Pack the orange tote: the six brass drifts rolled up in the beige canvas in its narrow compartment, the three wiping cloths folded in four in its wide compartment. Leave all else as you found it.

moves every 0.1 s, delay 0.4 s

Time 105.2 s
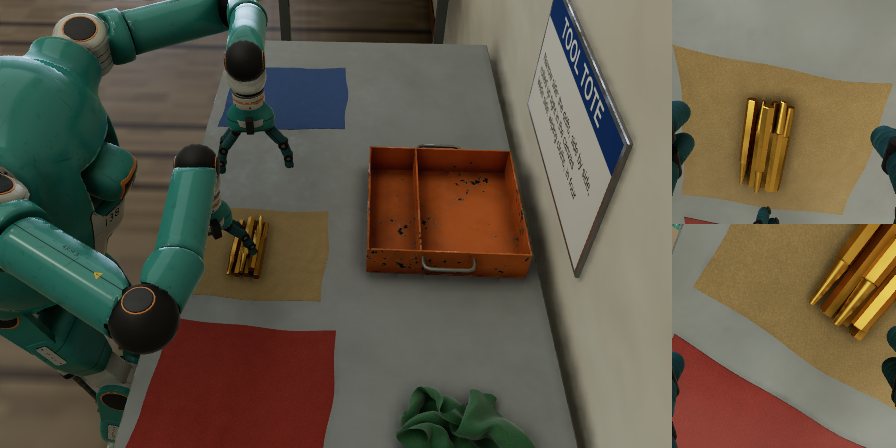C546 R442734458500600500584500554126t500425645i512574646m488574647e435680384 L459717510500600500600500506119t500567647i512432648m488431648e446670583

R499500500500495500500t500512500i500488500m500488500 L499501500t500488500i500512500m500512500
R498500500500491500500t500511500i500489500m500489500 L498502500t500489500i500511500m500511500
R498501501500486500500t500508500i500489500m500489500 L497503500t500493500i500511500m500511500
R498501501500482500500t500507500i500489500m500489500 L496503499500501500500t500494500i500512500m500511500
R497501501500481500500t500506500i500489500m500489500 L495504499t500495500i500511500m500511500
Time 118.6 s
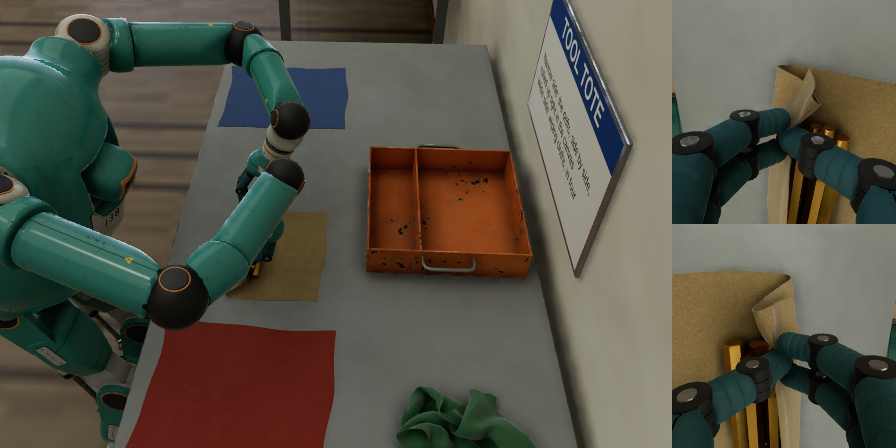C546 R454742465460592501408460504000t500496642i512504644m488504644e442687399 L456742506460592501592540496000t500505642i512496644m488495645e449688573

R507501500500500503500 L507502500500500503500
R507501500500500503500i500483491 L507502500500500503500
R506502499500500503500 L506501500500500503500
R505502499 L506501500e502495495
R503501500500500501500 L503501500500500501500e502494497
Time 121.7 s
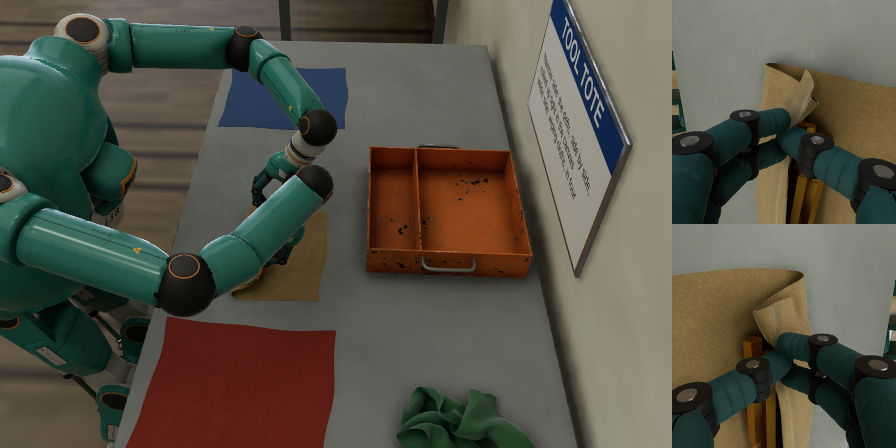C546 R460742465450587502413450503000t500496642i512504644m488504644e444687405 L462742505450587502587550496000t500505642i512496644m488495645e451687567

hold
hold
hold
hold
hold
hold
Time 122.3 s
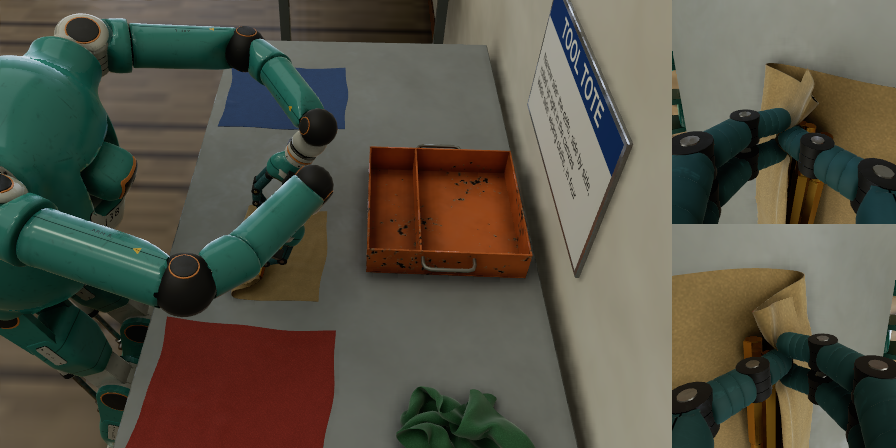C546 R460742465450587502413450503000t500496642i512504644m488504644e444687405 L462742505450587502587550496000t500505642i512496644m488495645e451687567

hold
Rt500517490i500487494m500486493 Lt500483490i500513493m500515492
Rt500503498i500499499m500498498 Lt500496498i500502499m500503498
Rt500491502i500509502m500508501 Lt500508502i500492502m500493501
Rt500488503i500511503m500511502 Lt500510503i500490502m500491501
Rt500488503i500510502m500511502 Lt500511503i500489502m500490501
Rt500494502i500505501m500506501 Lt500505502i500495501m500495501
Rt500499501m500502501
Rm500499500
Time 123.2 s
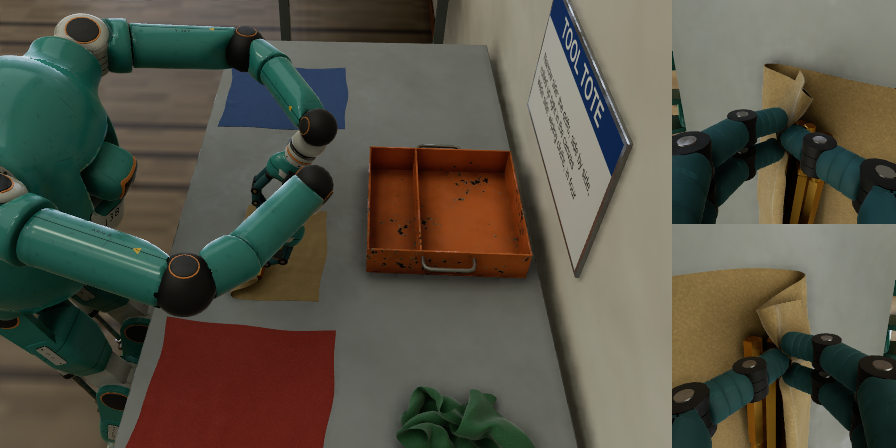C546 R460742465450587502413450503000t500492643i512508645m488508645e444687405 L462742505450587502587550496000t500509643i512492645m488492645e451687567

Rt500501500i500499500m500499500
hold
R503500500 L503500500
R506500500 L505501500
R507501500 L507501500
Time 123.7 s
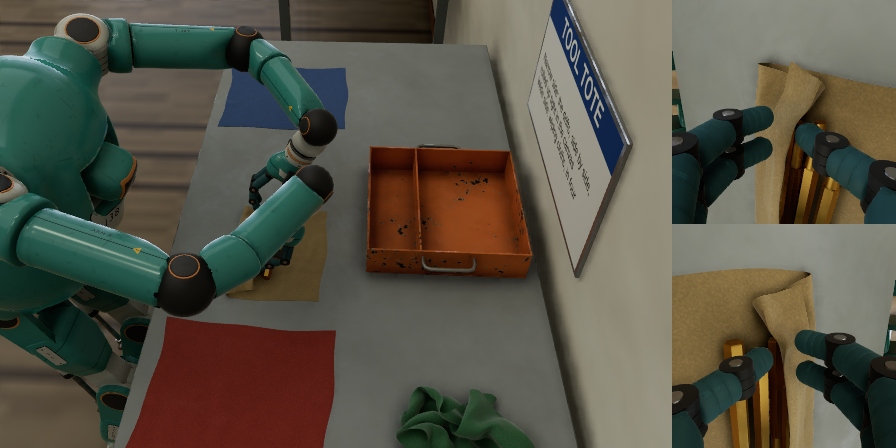C546 R460742465450587502413450503014t500484646i512515647m488515647e444687405 L462742505450587502587550496014t500516646i512485646m488485646e451687567

R507501499 L508501500
R508501499 L508501499
R508501500 L508501499
R508502500 L507501500
R507502500500500499500 L507502500500500499500
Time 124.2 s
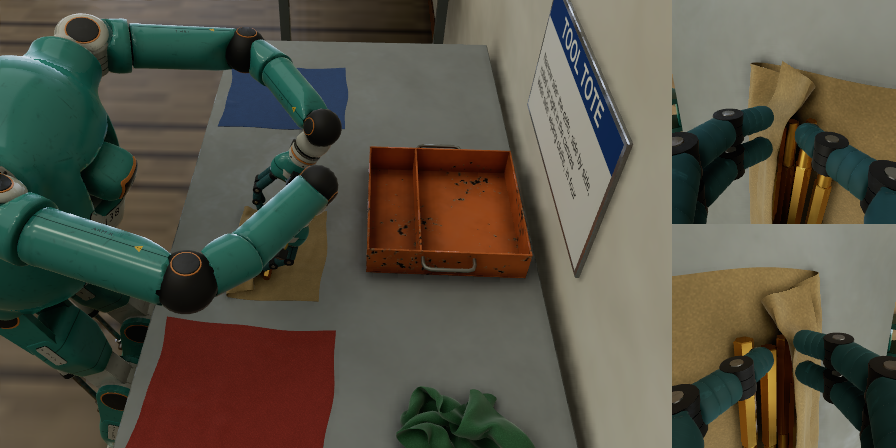C546 R462742465450587502413450503013t500484646i512514646m488515647e444687406 L464742506450587502587550496014t500516646i512485646m488485646e451687566

R507502500500500498500 L507503500500500497500
R507502500500500497500 L507502500500500496500
R507503500500500496500 L506502500500500496500
R506503500499500495500 L506503499500500496500
R506503499499500495500 L506504499500500495500
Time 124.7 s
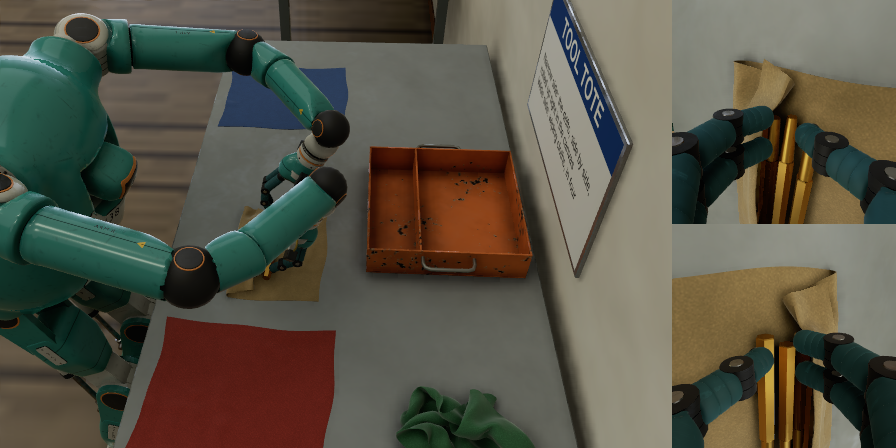C546 R466743464451587502413451503013t500484646i512514646m488515647e445687408 L468743505450587502587550496014t500516646i512485646m488485646e451687563

R506504499500500495500 L506504500500500495500
R506504500500500495500 L506504500500500495500
R505503500500500496500 L506503499500500496500
R503502500500500497500 L504502500500500497500
R501501500
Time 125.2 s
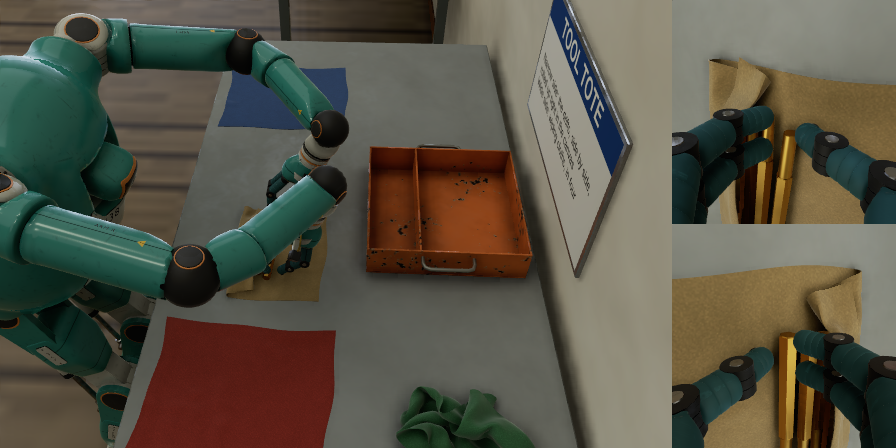C546 R471745464458591501409458504013t500484646i512514646m488515647e445687408 L472745505458591502591542496014t500516646i512485646m488485646e452686563

hold
hold
R498496497 L498497502
R495492494 L495493505
R490487492 L492488509
R485486491 L490486511
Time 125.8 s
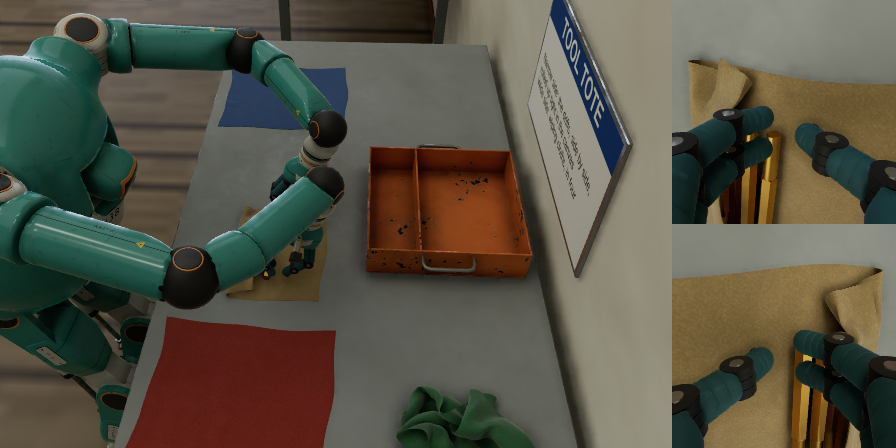C546 R472746464463593501407463504013t500484646i512514646m488515647e445687408 L474746505463593502593537496014t500516646i512485646m488485646e451686564

R480489494e495493483 L485489510
R476495497e495495484 L481493507
R474498499 L477497505
R473499500 L476499504
R474499501 L477500503
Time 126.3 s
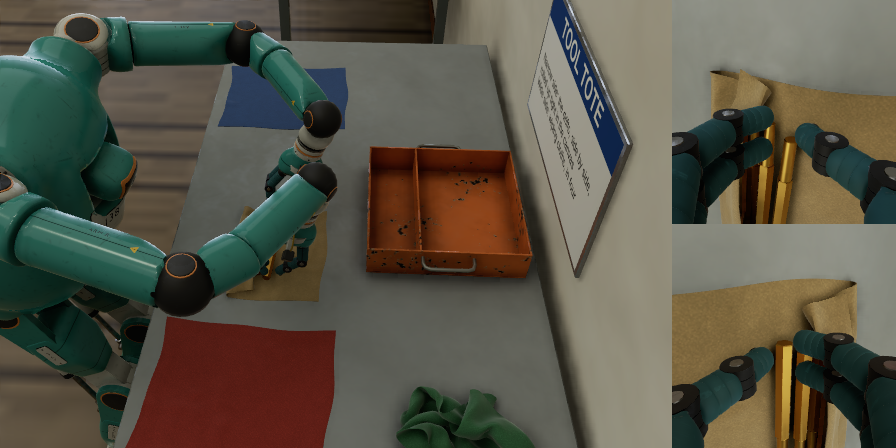C546 R469742462463593501407463504013t500484646i512514646m488515647e443685402 L472743508463593502593537496014t500516646i512485646m488485646e450684569

R475501500 L479502503
R482506500 L486506502
R490510500 L493510501
R496511500 L497511500
R499509500 L499509500
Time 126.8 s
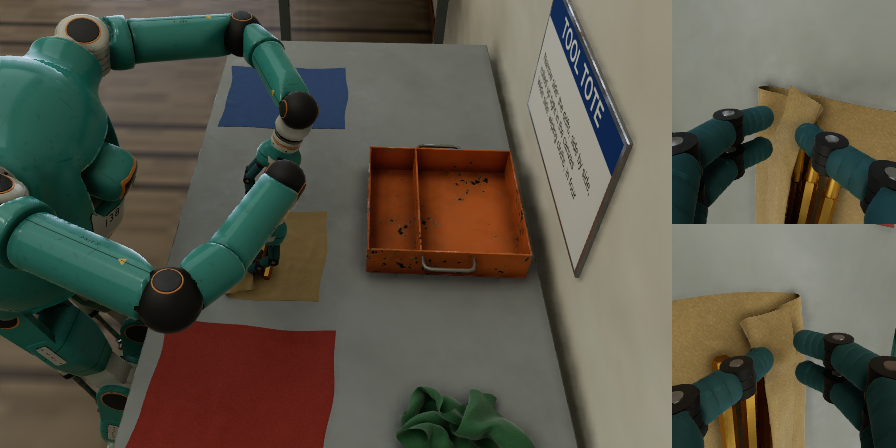C546 R455740461463593501407463504013t500484646i512514646m488515647e440684394 L460740511463593502593537496014t500516646i512485646m488485646e448683577

R500505500
R500502500
hold
hold
R500504500 L500504500
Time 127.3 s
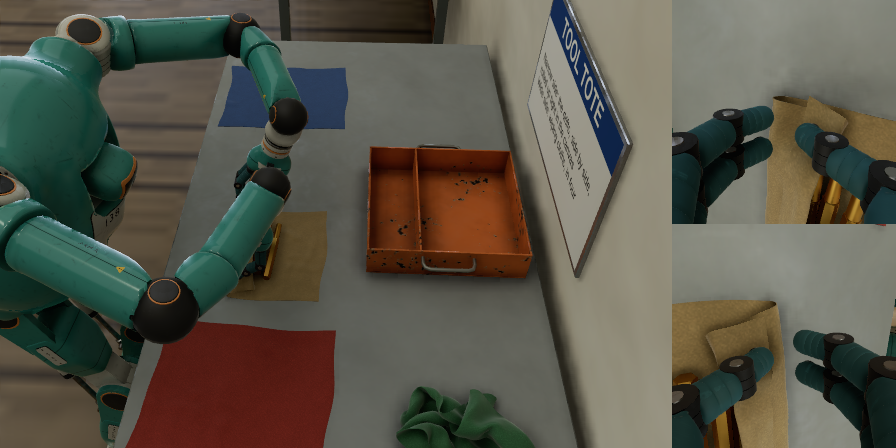C546 R449744460463593501407463504013t500484646i512514646m488515647e439686392 L455744512463593502593537496014t500516646i512485646m488485646e447686579

R500507500 L500508500
R500509500 L500510500
R500509500 L500510500
R500509500 L500510501
R500507500 L500508501
R500504500 L500505500
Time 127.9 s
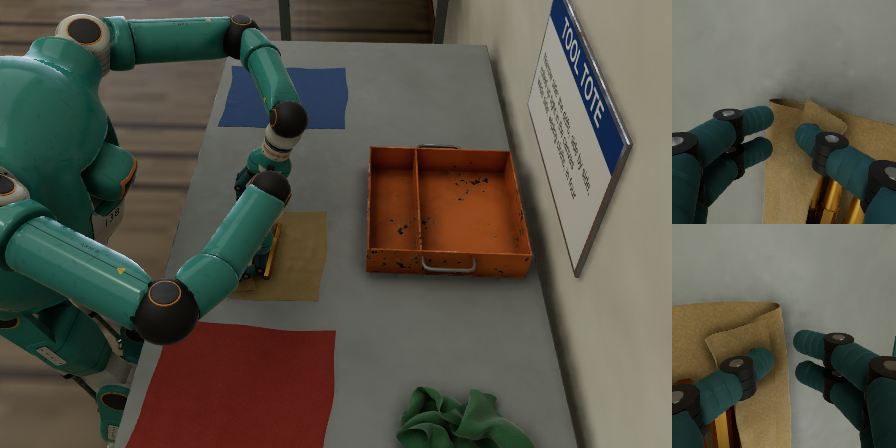C546 R449746461463593501407463504013t500484646i512514646m488515647e439688393 L455746512463593502593537496014t500516646i512485646m488485646e447687579

L500503500
hold
Rt500498501
Rt500497501 Lt500503501
hold
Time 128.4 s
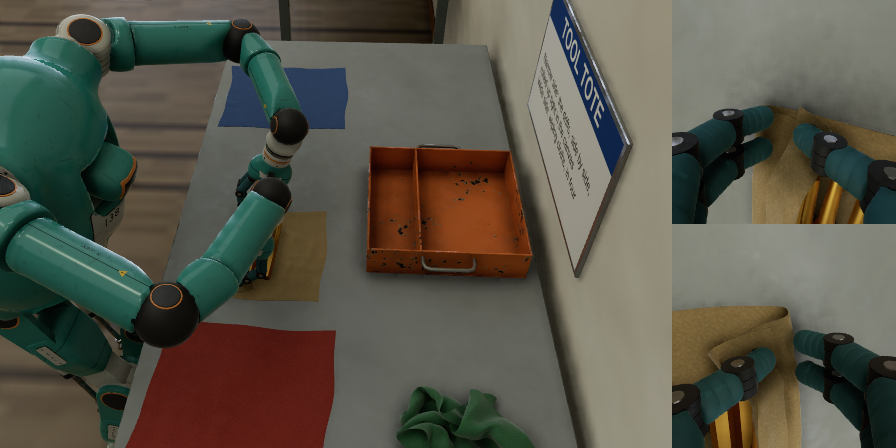C546 R449750461463593501407463504011t500486645i512514646m488515647e439690393 L456750512463593502593537496012t500514645i512485646m488485646e446689578

R500502500t500496501 L500501501t500504501
R503502500 L502501501
R506502500 L505501500t500504501
R509501500t500495502 L507501500t500505501
R510501499t500494502 L508501500t500505502
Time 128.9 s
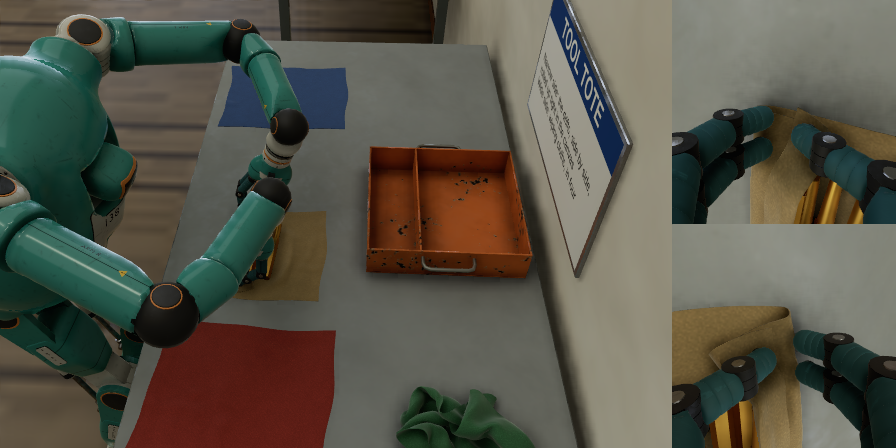C546 R449750461463593501407463504011t500486645i512514646m488515647e439690393 L456750512463593502593537496011t500514645i512485646m488485646e447689578

R510501499 L508502500t500505502
R510501499t500493502 L508502500
R510502499t500493503 L508501500t500506502
R511502499 L509501500
R511502499t500492503 L509502500t500507503
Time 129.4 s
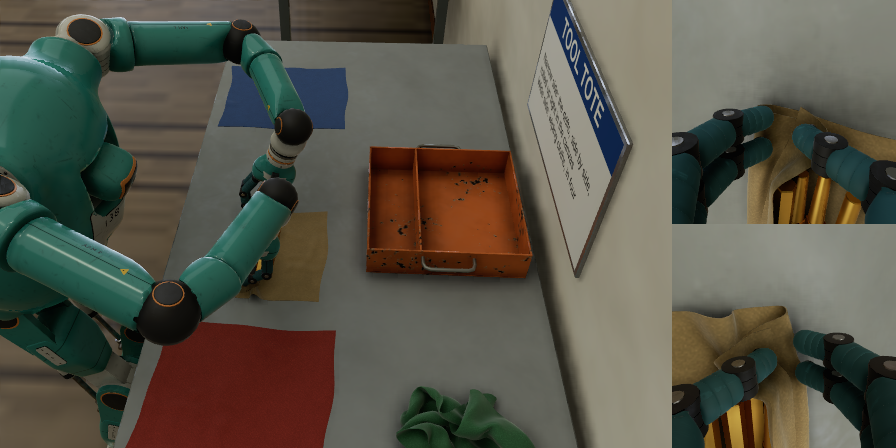C546 R452750461463593501407463504011t500487644i512514646m488515647e439690394 L457750512463593502593537496012t500514644i512485646m488485646e447689577

R511502499 L509502501
R511502499t500491503e502496504 L508502501
R510502499 L508502501
R507502499t500490503 Lt500508502
Lt500508502
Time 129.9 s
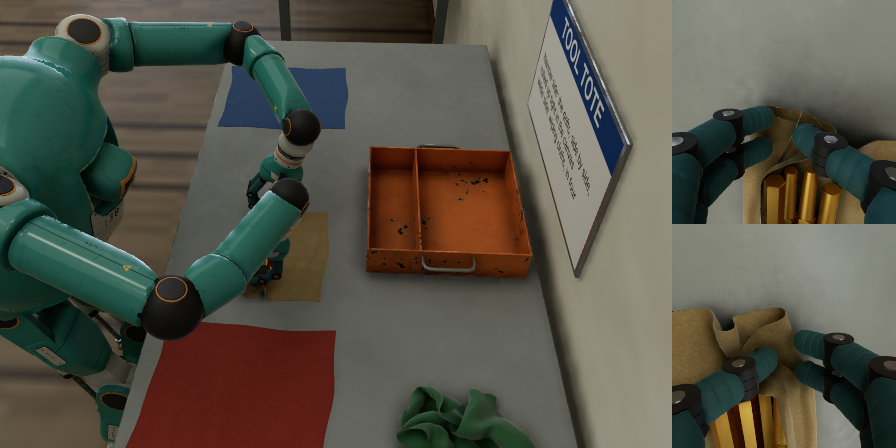C546 R457750460463593502407463503011t500487645i512514646m488515647e440690396 L462750511463593502593537496012t500514645i512485646m488485646e448689575

Rt500490503
Rt500489503 Lt500508503
R501502499 Lt500508503
R498502499t500489503 L499502501
R495503499t500489503 L496502501t500509503
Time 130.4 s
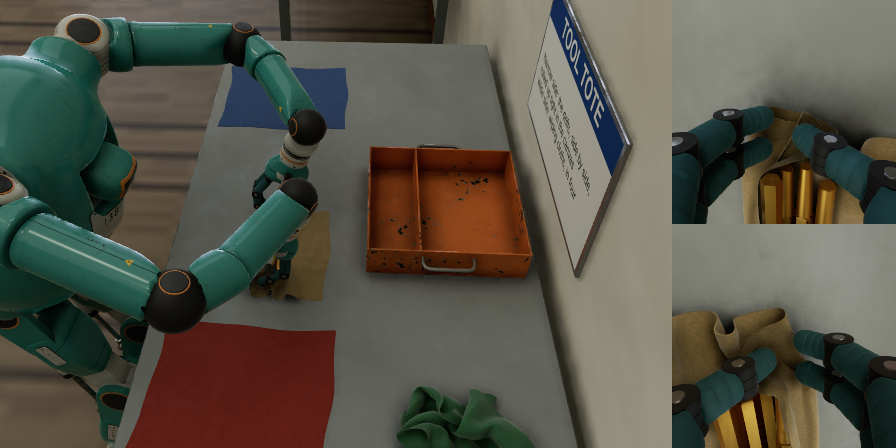C546 R461750460463593502407463503011t500486645i512514646m488515647e441688398 L464750511463593502593537496012t500514645i512485646m488485646e448688574

R492503499 L494503501
R490503499 L492503501
R488504499 L491504502
R488505499t500494502 L491504502
R488505499t500495502 L490504501t500505501
R488505500 L490504501
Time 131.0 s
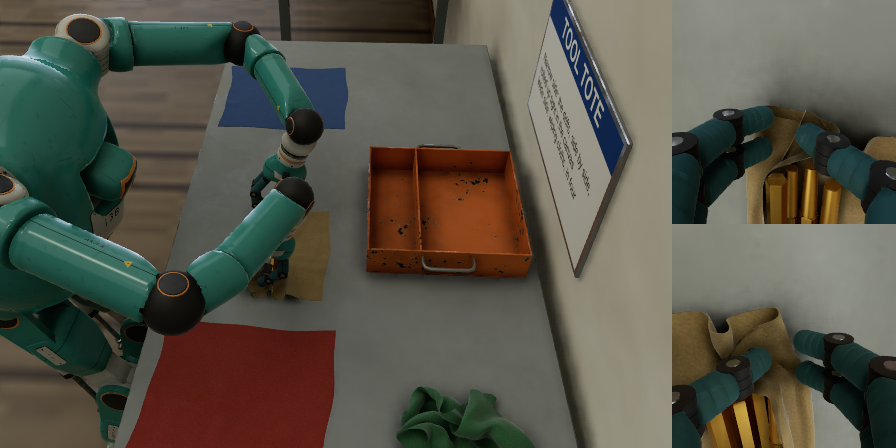C546 R460749460463593502407463503014t500483645i512514646m488515647e441688397 L463750511463593501593537496014t500517646i512485646m488485646e448688575

R488504500t500496502 L491504501t500504501
R488504499 L491503501
R489504499t500496502 L491503501t500499500i500502500m500502500
R490504500t500497502 L492503502t500493497i500505498m500505498
Lt500488496i500508497m500508497
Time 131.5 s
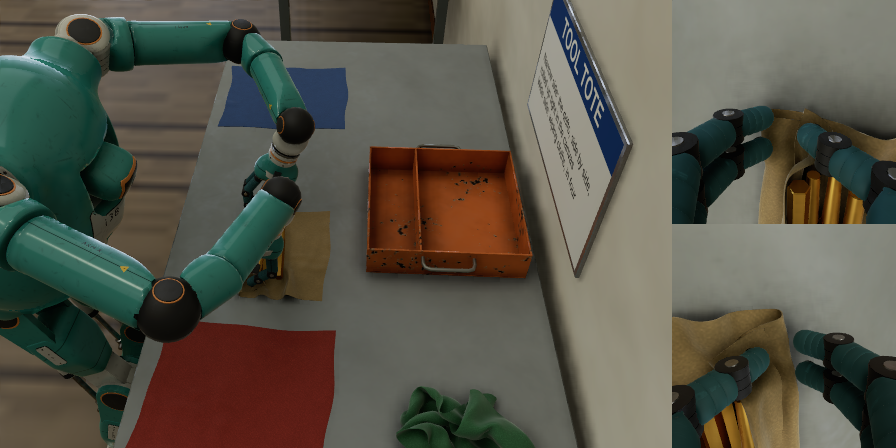C546 R454749460464593501407464503015t500482646i512514646m488515647e440689394 L459750512464593502593536496015t500517646i512485646m488485646e447688577

Rt500497502 L498502501t500491497
R498504499 Lt500496499i500503499m500503499
Lt500501501i500500501m500500501
Lt500503502i500498502m500498502
Rt500497501
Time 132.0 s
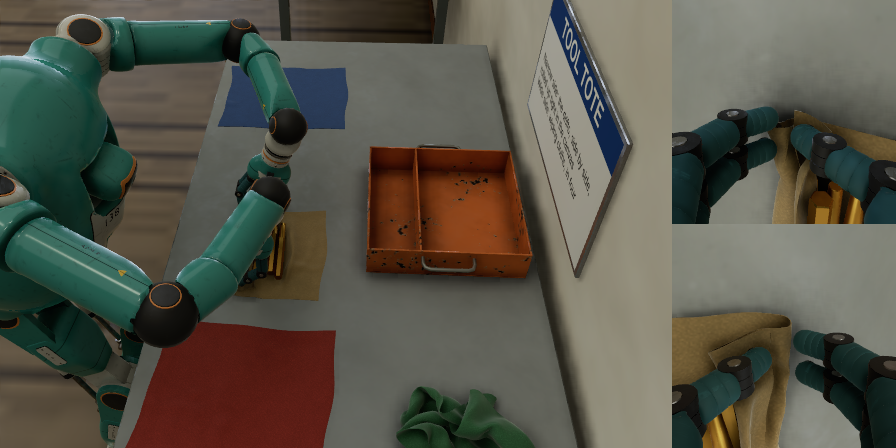C546 R449749461464593501407464503014t500483646i512514646m488515647e439689393 L455751512463593502593537496005t500511643i512490645m488489645e446689579

hold
Lt500502501
hold
Lt500502501
hold
R498503499t500494501i500503500m500503500 Li500499501m500499501
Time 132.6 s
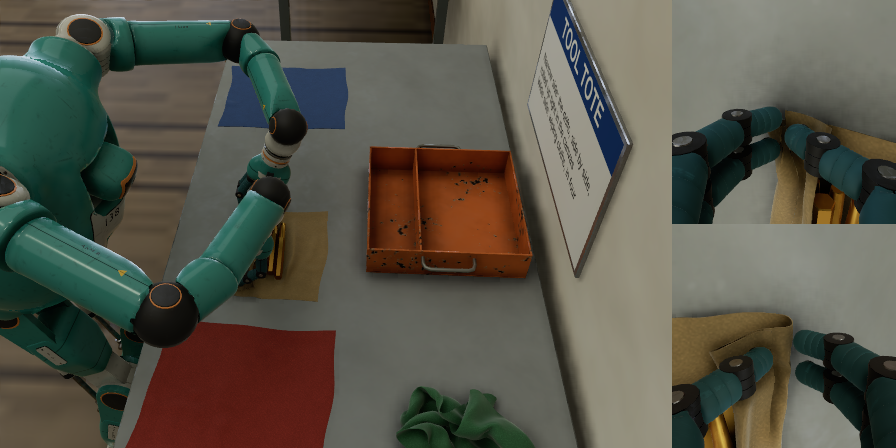C546 R449749461463593502407463503013t500484646i512514646m488515647e439689393 L455751512463593502593537496002t500509644i512491646m488490646e446689579

R498499499t500487500i500509500m500508500 L500497500t500504501i500497501m500497501
R499494499500500499500t500485500 L500493500t500509501i500492501m500492501
R501489499500500495500t500487500 L500489500500500497500t500512501i500488500m500488500
R502485500500500492500t500495500 L499488499499500495500t500510500
R502484501499500490500t500504500 L499487499499500493500
R502485500499501488500t500506500 L499487499500500491500i500497500
R502487500500500489500 L499487499500500490500
R502489500500500491500e499488496 L499488499499500490500
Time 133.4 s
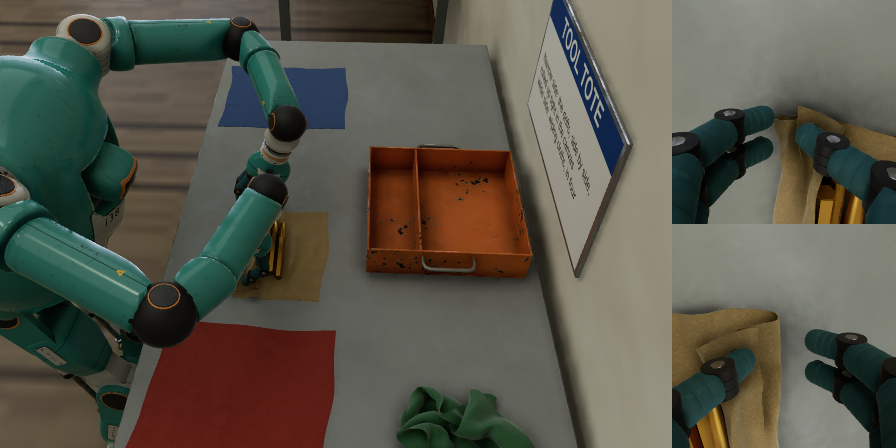C546 R449747460466594501406466503034t500471646i512522646m488522647e438688392 L455748512464593502593536496018t500518646i512484647m488484647e446687580

R502494500500500495500t500501500e500491498 L499490499499500492500
L499492499500500494500
R500501500 L500496500500500496500
hold
hold
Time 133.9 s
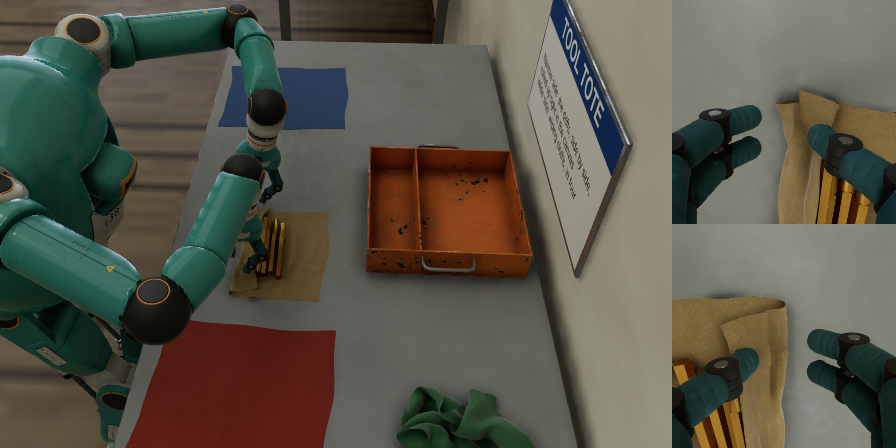C546 R451739460485599501401485504031t500475646i512523647m488523647e438681389 L455741512480598501598520496030t500524645i512477647m488477647e445682583

hold
R503501501500500504500 L503501499501500504500
R506501502500500508500 L505501498501500508500
R509502503500500511500 L508502497500500511500
R511502503501500512500 L509502497500500513500
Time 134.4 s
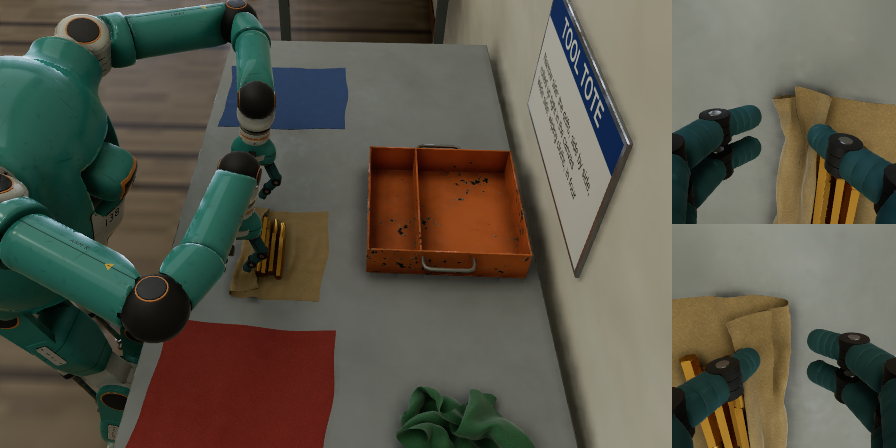C546 R451739460486599501401486504030t500476646i512523647m488523647e438680389 L455739512487599500599513496030t500524645i512477647m488477647e445680584

R511502503501500513500 L510502497501500514500
R511502503500500513500 L510502497501500514500
R511502503500500513500 L510502497501500513500
R511503504500500513500 L509503497500500513500
R510505503500500512500 L508506498500500511500
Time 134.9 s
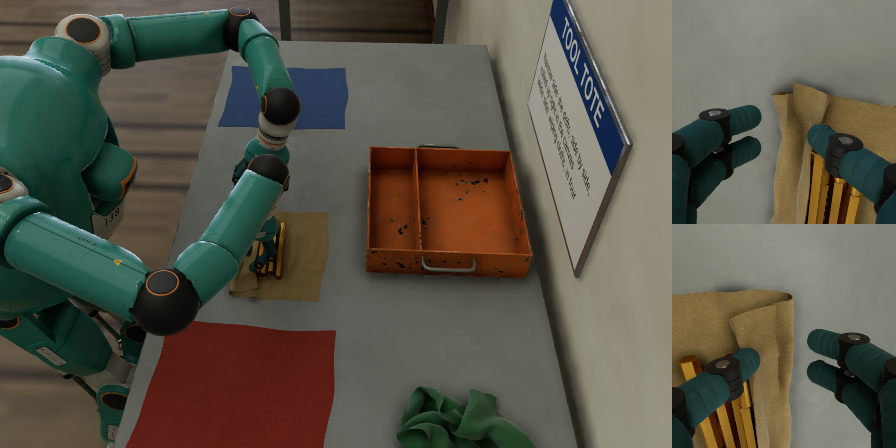C546 R454739462472596501404472504030t500476646i512523647m488523647e440682393 L457739511472596501596528496030t500524645i512477647m488477647e447682580

R508508502500500509500 L506510499501500508500
R504513501500500505500 L503513499501500505500
R501516501 L501516499
R500514500500500500500 L500515500
R500510500 L500511500
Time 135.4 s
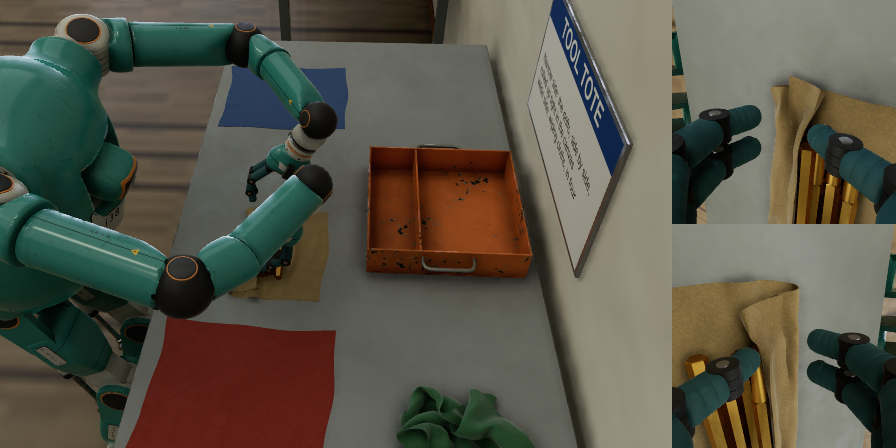C546 R460741463449586502414449504030t500476646i512523647m488523647e444686403 L462741509449586502586551496030t500524645i512477647m488477647e450686570

R500506500 L500506500
hold
hold
hold
R498501500 L498500500
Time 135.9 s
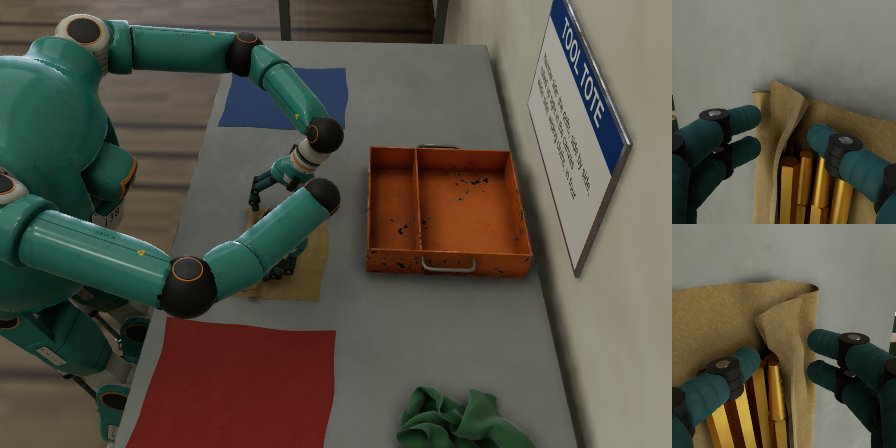C546 R461747463445584502416445504030t500476646i512523647m488523647e444690406 L463747509445584502584555497030t500524645i512477647m488477647e450690567

R496501500 L495500500
R493501500 L493500501
R491500500t500500499 L491500501
R491500499 L491501501
R492500499e499497495 L492501501
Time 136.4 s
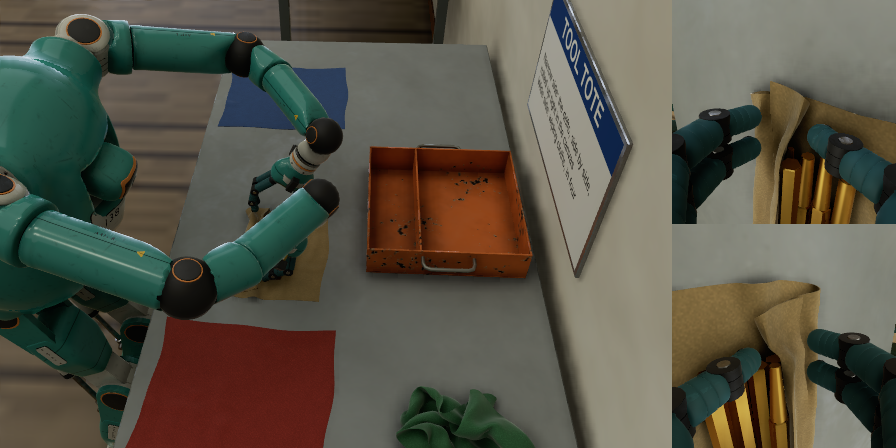C546 R460748463446584502416446504030t500476646i512523647m488523647e444691406 L462748509446584502584554497030t500524645i512477647m488477647e450690567

R494500500 L494500501
R496499500 L496500500
R498500500t500500501 L498500500
L499500500
hold
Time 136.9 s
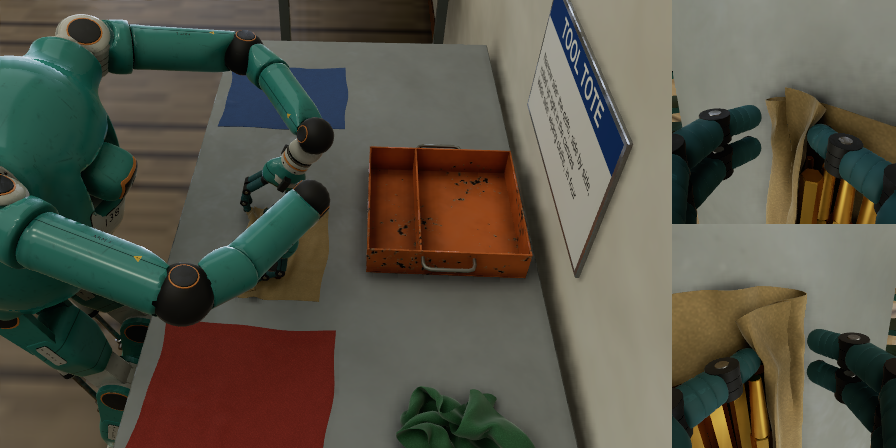C546 R456748463446584502416446504030t500476645i512523647m488523647e443691403 L458748509446584502584554497030t500524645i512477647m488477647e449691570

hold
Rt500505500i500496500m500496500 Lt500496500i500504500m500504500
Rt500506500i500495500m500495500 Li500505500m500505500
Rt500506500m500495500 Lt500496500i500505500m500505500
Rt500506500i500495500m500495500 Lt500496500i500505500m500505500
Rt500506500i500495500m500495500 Lt500496500i500505500m500505500
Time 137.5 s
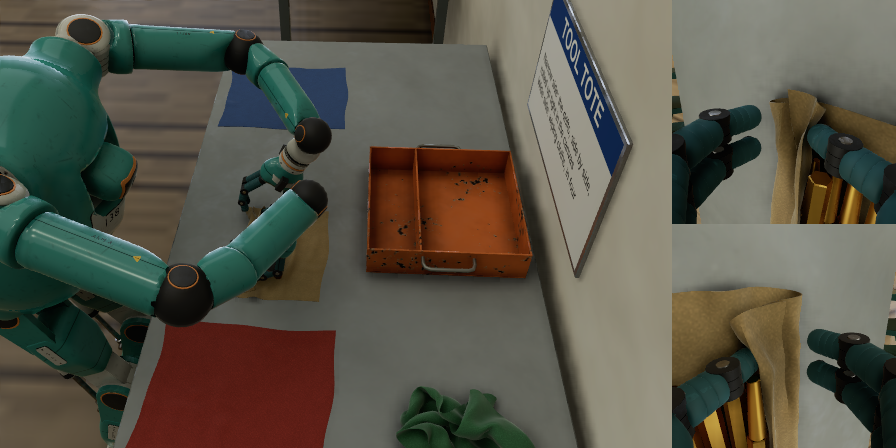C546 R455748463446584502416446504030t500476646i512523647m488523647e443691403 L457748509446584502584554497030t500524645i512477647m488477647e449691571

Rt500506500i500495500m500495500 Lt500496500i500505500m500505500
Rt500506500i500495500m500495500 Lt500496500i500505500m500505500
Rt500506500i500495500m500495500 Lt500496500i500505500m500505500
Rt500506500i500495500m500495500 Lt500496500i500505500m500505500
Rt500506499i500495500m500494500 Lt500496500i500505500m500505500
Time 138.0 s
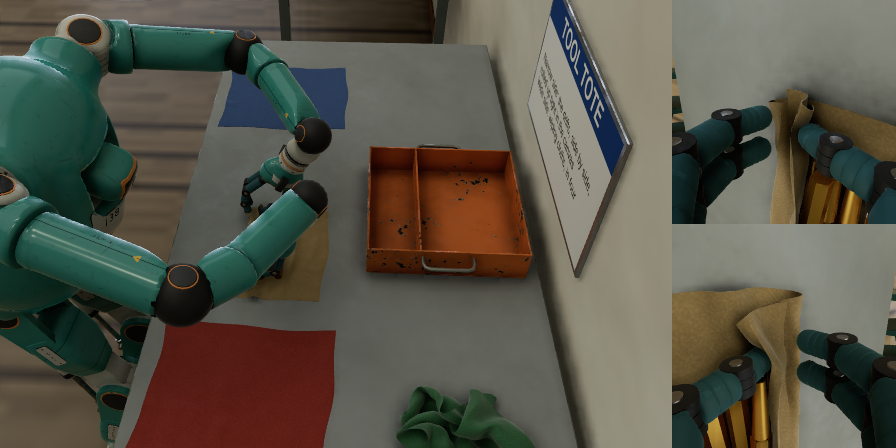C546 R455748463446584502416446504013t500485646i512516647m488515647e443691403 L457748509446584502584554497015t500517645i512485647m488485647e449691571

Rt500506499i500495500m500494500 Lt500496500i500505500m500505500
Rt500506500i500495500m500494500 Lt500496500i500505500m500505500
Ri500495500m500494500 Lt500496500i500506500m500505500
Ri500494499m500493499 Lt500496501i500506500m500506500
Rt500504498i500495499m500495498 Lt500495500
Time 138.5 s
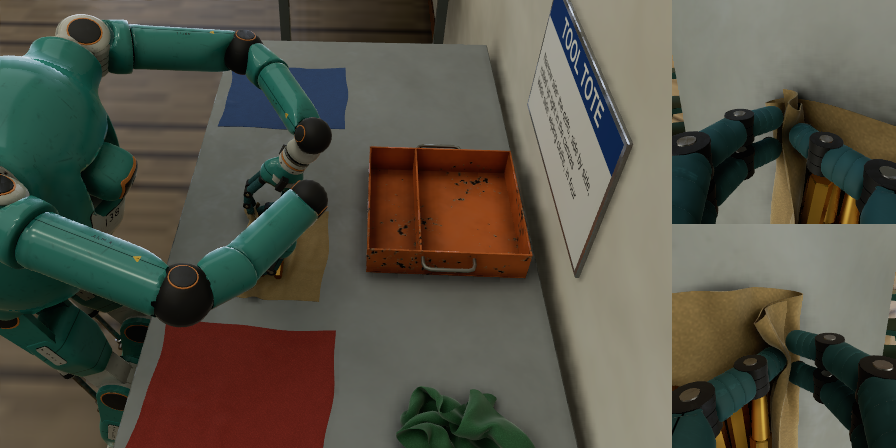C546 R455748463446584502416446504000t500493646i512509647m488508647e443691403 L457748509446584502584554497003t500512645i512492647m488492647e449691571

Rt500514493i500490495m500488494 Lt500494499
Rt500519490i500486493m500484492 Lt500492497i500508497m500507497
Rt500519490 Lt500480489i500517491m500517491
Lt500471481i500525485m500525485
Lt500468478i500527483m500527483
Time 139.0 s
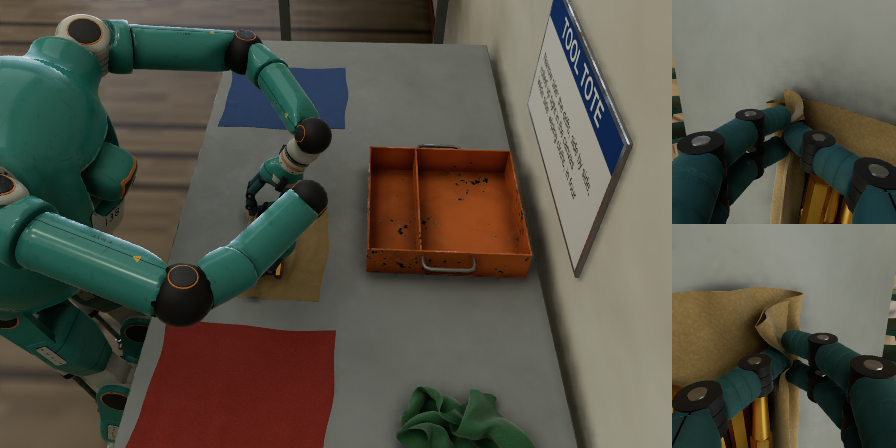C546 R455748463446584502416446504000t500494647i512506648m488506649e443691403 L457748509446584502584554497000t500509647i512496648m488496648e449691571

Lt500469479m500526484
hold
R500499500 L500499500i500525485
hold
R500498500 L500499500
R500499500
hold
Ri500486493
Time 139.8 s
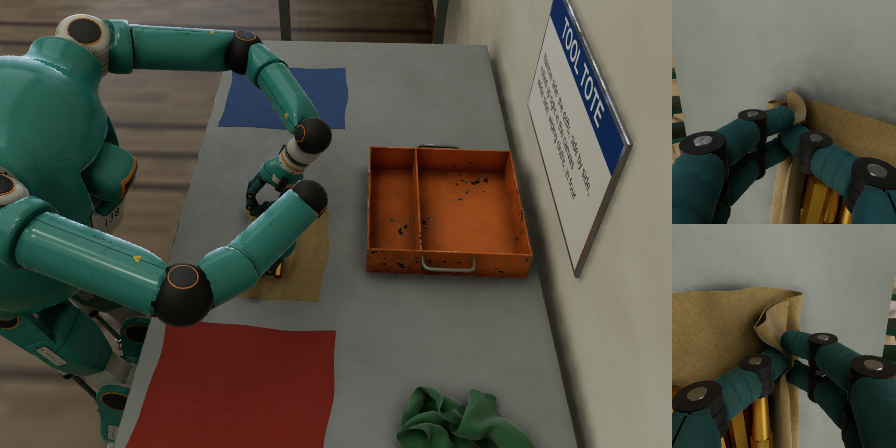C546 R455748463446584502416446504000t500495647i512506648m488506648e443691403 L457748509446584502584554497000t500506646i512498647m488498647e449691571

Rt500519490i500485493m500483492
Rt500520490
Rt500521489
Rt500521488i500484492m500482491
hold
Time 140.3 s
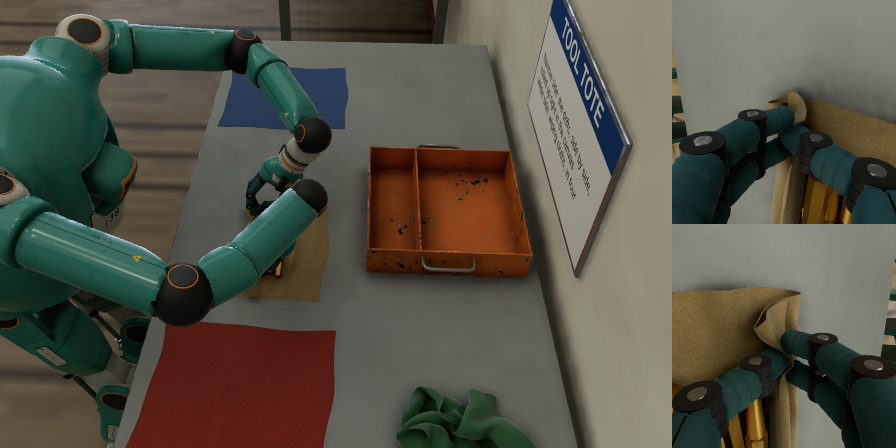C546 R455747463446584502416446503000t500495647i512506648m488506648e443690403 L457748509446584502584554497000t500506646i512498647m488498647e449691571

Rt500522488i500483492m500481491
Rt500522487i500483491m500480490
Rt500523487i500482491
hold
Rt500524486i500481490m500479489
R499499500t500525485 L499499500
R497497500i500480490m500478489 L497496500
R495494500t500526484i500480489m500478488 L495493501
R494492500i500479489m500477488 L494492501500500499500
R492491500500500498500t500527483 L493491501500500498500
R491492500500500496500i500478489m500476487 L492492500500500496500
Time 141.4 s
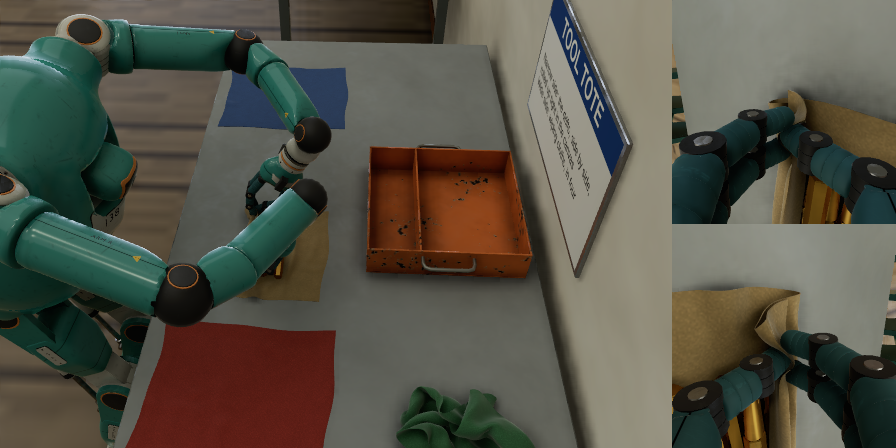C546 R455747463446584502416446504000t500496647i512506647m488506648e443690402 L457748509446584502584554497000t500506646i512498647m488498647e449691571

R490493500500500493500t500528482i500478488 L491494500499500493500
R490495501500500490500t500530480i500476487m500474485 L490495501499500490500
R490496501500500488500t500531479i500475486m500473485 L489496501499500488500
R490497500499500487500 L489497500499500488500
R490498500499500488500m500473484 L490497500500500488500
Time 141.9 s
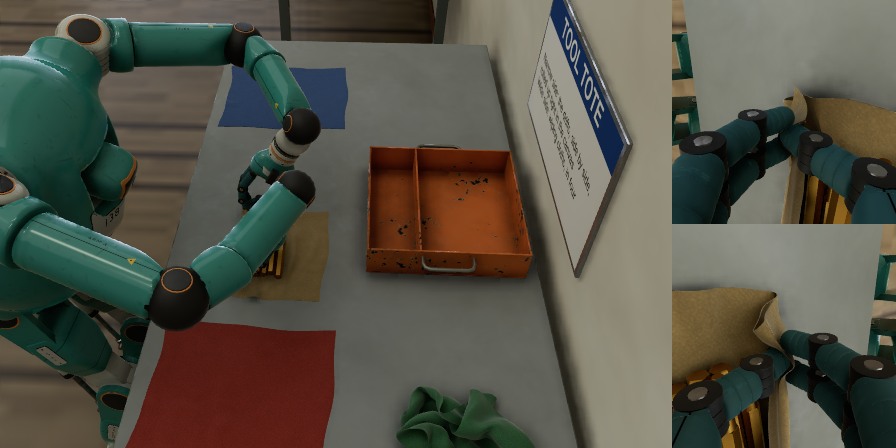C546 R451743463449586502414449504000t500496646i512506647m488506648e442688399 L453743509450586502586550496000t500506646i512498647m488498647e448688574

R492498500500500490500t500532478i500474485m500472484 L492498500500500490500
R494498500500500493500 L494499501499500493500
hold
R499500500500500499500
L500500500
